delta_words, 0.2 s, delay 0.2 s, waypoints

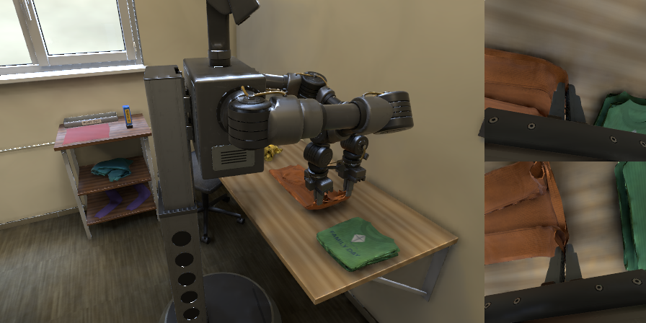R 277 652 950, 14 98 13, 40 7 -91, 4. L 402 653 1007, 2 100 -3, 40 -4 -92, 4. Base. Camera 723, -1 45 89, 100 1 0

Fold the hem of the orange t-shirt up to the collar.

R left 15 up 45 away 34 tipaway 1 open 1 L left 15 up 45 away 36 tipnear 6 tipright 2 close 4 B500500500
